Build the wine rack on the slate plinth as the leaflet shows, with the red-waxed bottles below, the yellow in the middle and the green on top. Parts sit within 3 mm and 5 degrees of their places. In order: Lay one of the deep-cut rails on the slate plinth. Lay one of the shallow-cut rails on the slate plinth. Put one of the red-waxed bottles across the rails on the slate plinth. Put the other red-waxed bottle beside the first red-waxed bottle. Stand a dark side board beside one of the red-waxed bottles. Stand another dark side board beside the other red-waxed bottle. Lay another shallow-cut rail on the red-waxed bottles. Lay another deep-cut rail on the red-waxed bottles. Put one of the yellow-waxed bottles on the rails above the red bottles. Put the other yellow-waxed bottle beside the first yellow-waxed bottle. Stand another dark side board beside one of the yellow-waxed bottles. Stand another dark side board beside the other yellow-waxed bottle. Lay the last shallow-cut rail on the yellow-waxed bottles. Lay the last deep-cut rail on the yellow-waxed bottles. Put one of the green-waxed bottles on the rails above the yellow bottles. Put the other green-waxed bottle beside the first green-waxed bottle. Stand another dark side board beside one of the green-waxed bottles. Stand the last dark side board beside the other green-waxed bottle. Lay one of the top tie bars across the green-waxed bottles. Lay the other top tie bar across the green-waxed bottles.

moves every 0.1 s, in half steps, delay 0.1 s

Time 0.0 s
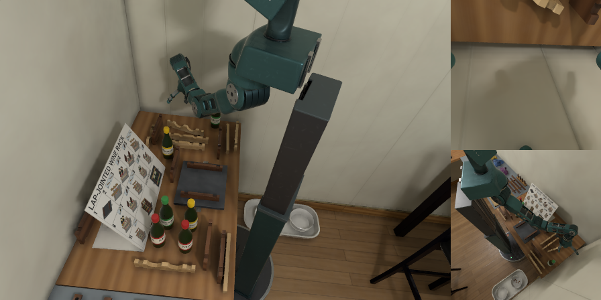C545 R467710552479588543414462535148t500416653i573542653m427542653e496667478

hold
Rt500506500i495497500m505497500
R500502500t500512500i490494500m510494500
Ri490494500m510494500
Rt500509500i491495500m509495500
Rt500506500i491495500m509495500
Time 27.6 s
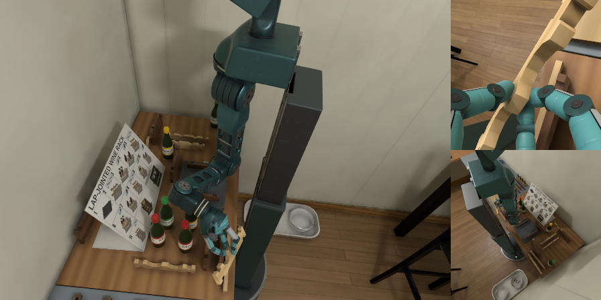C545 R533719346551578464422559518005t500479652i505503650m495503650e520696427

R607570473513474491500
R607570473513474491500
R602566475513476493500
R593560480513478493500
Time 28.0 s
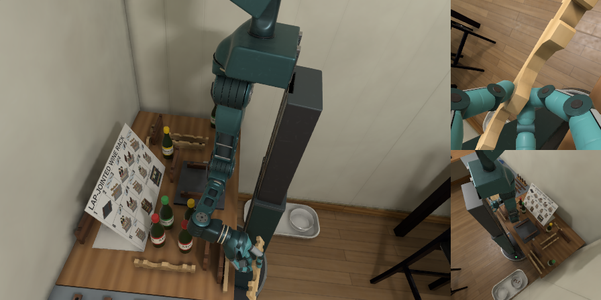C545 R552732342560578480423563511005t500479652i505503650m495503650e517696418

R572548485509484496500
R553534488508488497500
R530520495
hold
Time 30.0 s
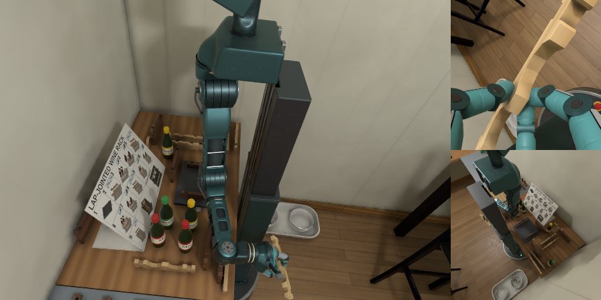C545 R573741348564576505424564491005t500479652i505503650m495503650e511695408

B465500499
B453500501
B445500502
B439500503
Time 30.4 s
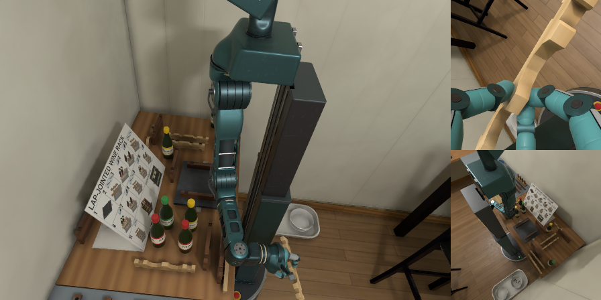C545 R591741348564576505424564491005t500479652i505503650m495503650e529695407

B436500503
B436500503
B441500503
B448500502
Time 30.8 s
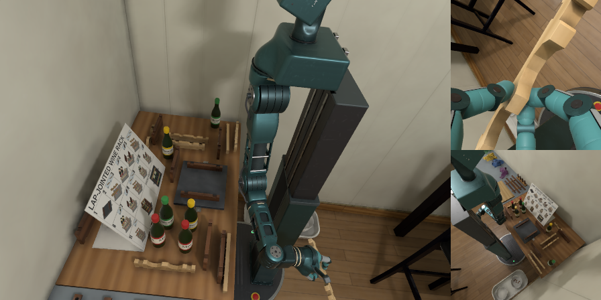C545 R615741347564577506424564491005t500479652i505503650m495503650e555695406

B459500502
B471500501
B485500501
hold
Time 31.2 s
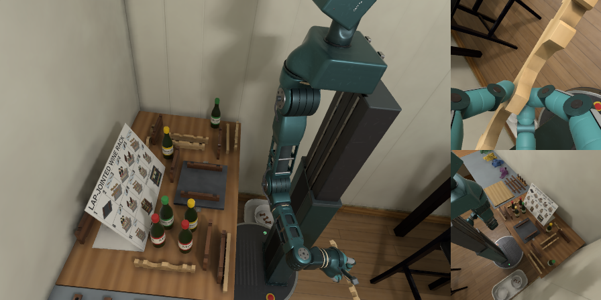C545 R632741347564577506424564490005t500479652i505503650m495503650e569695405

hold
hold
hold
hold
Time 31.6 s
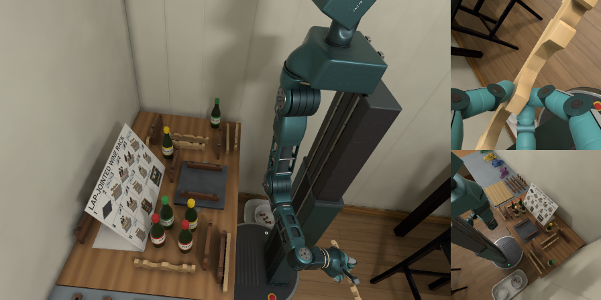C545 R631741347564576506424564490005t500479652i505503650m495503650e568695405

hold
hold
hold
R475490505503508499500
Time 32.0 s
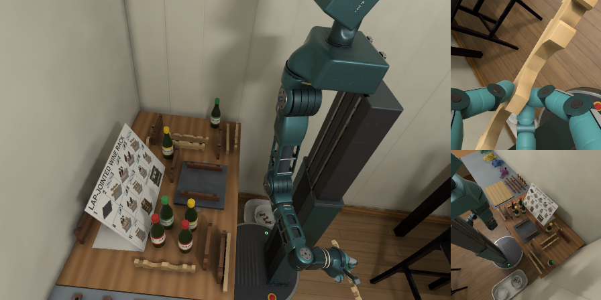C545 R632741347564577506424564490005t500479652i505503650m495503650e569695405

R449480508507516499500
R421470514511526501500
R402462518515532501500
R386456521517538502500
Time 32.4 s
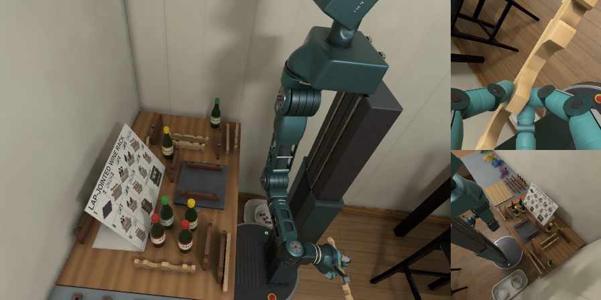C545 R617735349565576501424564508005t500479652i505503650m495503650e566696416

R379454522519540503500
R377452523519542503500
R379452522518544505500
R379452522518544505500
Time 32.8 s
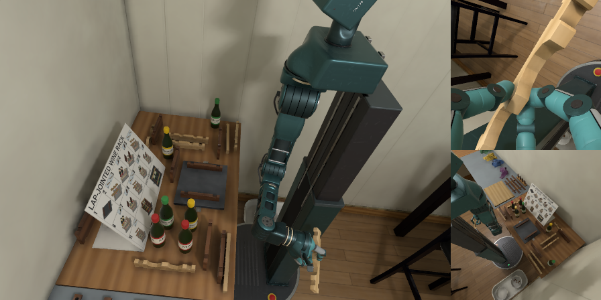C545 R591725354562578491430560538005t500479652i505503650m495503650e569696426

R380452525517546506500
R379452527515548505500
R379452531513550506500
R380452534510554507500
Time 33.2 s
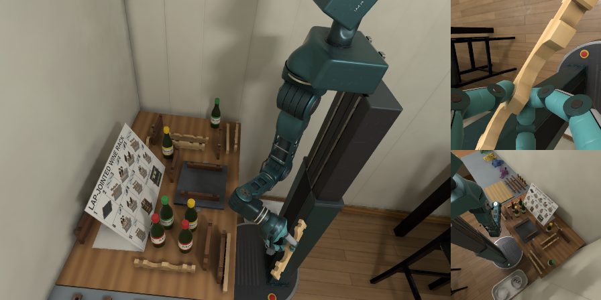C545 R569716358556581480444554563005t500479652i505503650m495503650e573695424

R383452537509556509500
R389454543507558508500
R392456546504560509500
R393456552504560511500
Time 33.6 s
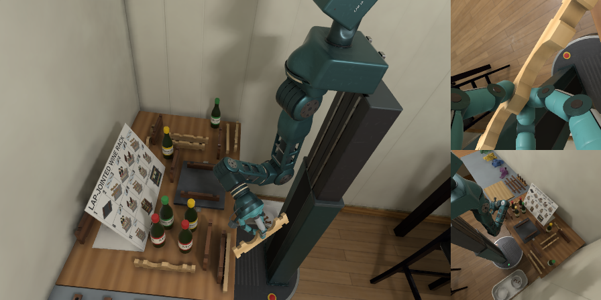C545 R545706366540584464472548583005t500479652i505503650m495503650e572696420

R393458558504558511500
R393462565504558509500
R394466572508558506500
R403476581512558504500
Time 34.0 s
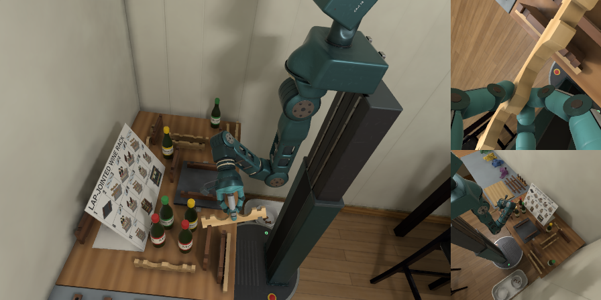C545 R522698378517587454507546589005t500479652i505503650m495503650e564696418

R415490589513558500500
R431508588516558495500
R446522585518558491500
R456534583518558491500
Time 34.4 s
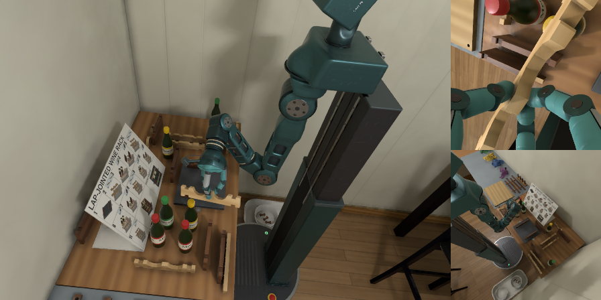C545 R505698396501591459544536582005t500479652i505503650m495503650e560696420

R461542581520558492500
R465548583521558490500
R468552582519558489500
R469554585519558489500
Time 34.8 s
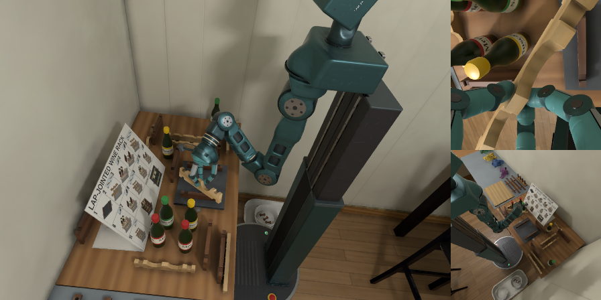C545 R497707414493596473576523561005t500479652i505503650m495503650e563696420

R469558585519558489500
R470562586518558491500
R471566584518558491500
R473570580520556492500
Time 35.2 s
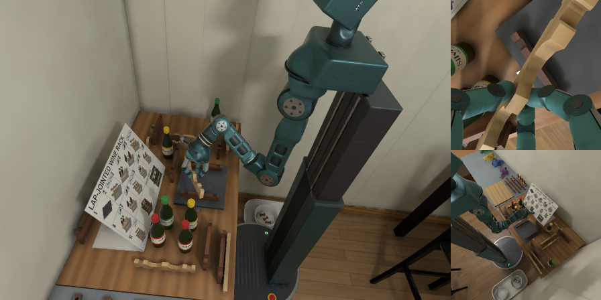C545 R491719432493599487596511526005t500479652i505503650m495503650e564696419

R474572574517550493500
R482566554513536496500
R489554535510522498500
R495532515
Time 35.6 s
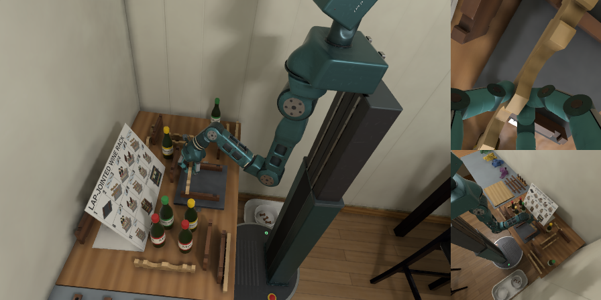C545 R487734446496600499600504494005t500479652i505503650m495503650e565696419

hold
R500502500
hold
hold
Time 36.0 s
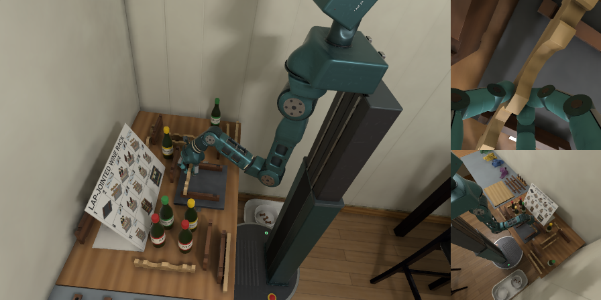C545 R487736446495600500600505493005t500479652i505503650m495503650e565696419

R498502499
R498506499499502497500
R500508500500502496500
R499506502501500494500
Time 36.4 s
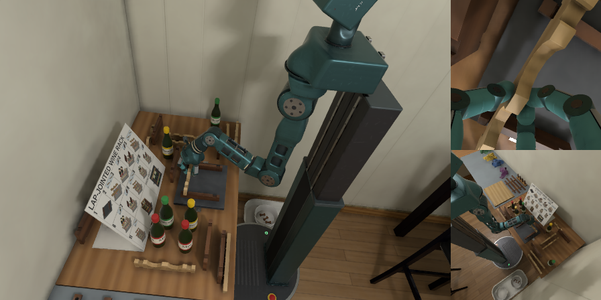C545 R487737446497600500600503493005t500479652i505503650m495503650e564696419

R497508501
R498508499500500496500
R501510498
R500510500
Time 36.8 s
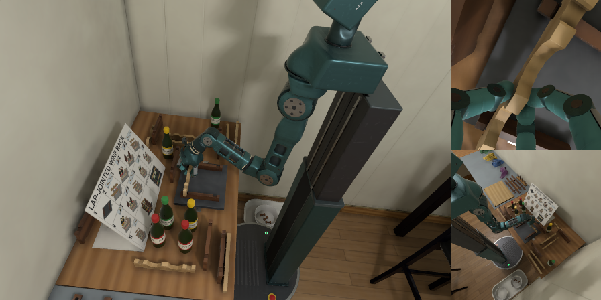C545 R486738447500600500600500493005t500479652i505503650m495503650e563696420

R500512500
R500510500
R500510500
R500510500
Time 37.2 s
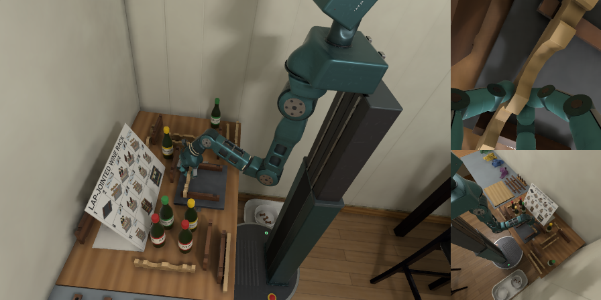C545 R486741447500600500600500493005t500479652i505503650m495503650e563696419

R500512500
R500510500
hold
hold
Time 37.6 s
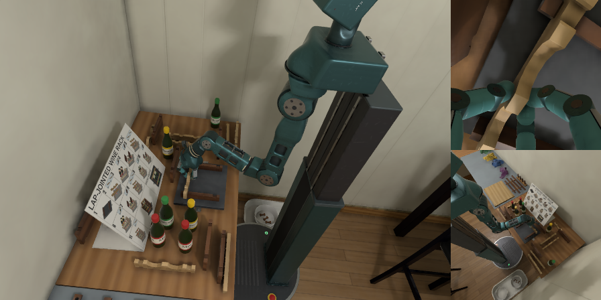C545 R486743447500600500600500493005t500479652i505503650m495503650e564696419

R500506500t500527485i473484476m527484476
Rt500510496i490494494m510494494
Rt500499500i500500501m500500501
Rt500499500i501501500m499501500
Rt500499499i501501499m499501499
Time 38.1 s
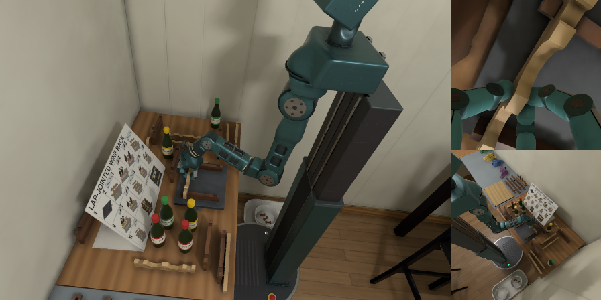C545 R486743447500600500600500493010t500476653i507504651m493504651e564696419

R500502500t500499500i501501499m499501499
R500488500t500495500i506503500m494504500
R500472500t500488500i518510501m482510501
R500454500t500486500i520512502m479512502
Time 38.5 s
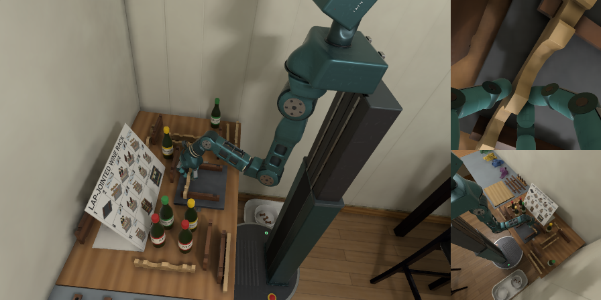C545 R486741447500600500600500493022t500471653i512507651m487507650e563696419

R500444500t500492500i515509502m485509502
R500444500t500499500
R500452500t500504500
R500472500t500505500
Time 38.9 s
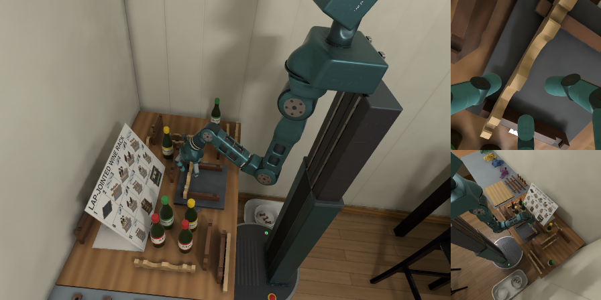C545 R486729447500600500600500493049t500465653i527516653m473516652e561696421

hold
hold
hold
B500500499
B500500490
